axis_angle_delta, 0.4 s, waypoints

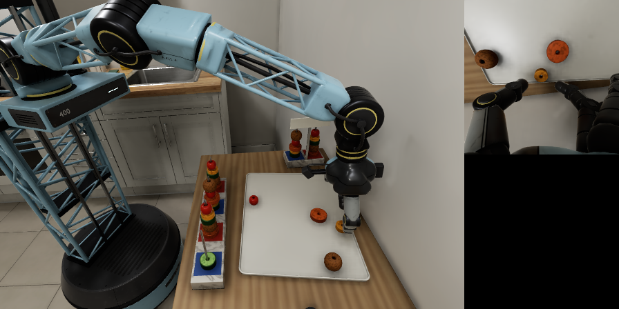R 1010 -28 61, 12 1 -99, -14 99 0, 52, tips 0 -39 176, 30 124 157, 0 37 178, -30 125 157. Camera 922 -511 546, -33 76 -56, 93 35 -7

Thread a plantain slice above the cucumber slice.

position: 0.0 -0.1 -3.6; rotation: 0.45 -0.66 -0.60 0.1; gripper: 2.6; thumb: 0.0 1.4 0.0; index: 0.0 0.0 0.0; middle: 0.0 -1.4 0.0; ring: 0.0 0.0 0.0
